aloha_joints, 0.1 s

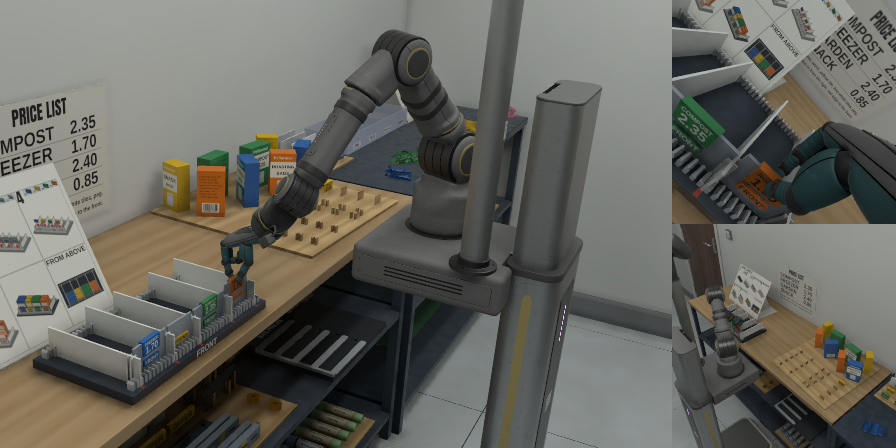R joints -70 32 -6 112 -65 36 120, 335 355 90, 5 0 -100, 100 1 5, 0, tips 13 32 104, 14 46 105, 5 38 53. Torso joints 578. Base. Camera -431 1545 757, 40 -84 -36, -89 -45 6
[-1.222, 0.555, -0.103, 1.960, -1.138, 0.631, 2.092, 0.00, 0.013, 0.032, 0.104, 0.014, 0.046, 0.105, 0.005, 0.038, 0.053, 0.578, 0.000, 0.000, 0.000]

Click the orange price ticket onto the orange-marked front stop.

[-1.227, 0.574, -0.109, 1.958, -1.152, 0.620, 2.113, 0.00, 0.018, 0.068, 0.081, 0.022, 0.010, 0.079, 0.005, 0.037, 0.053, 0.578, 0.000, 0.000, 0.000]
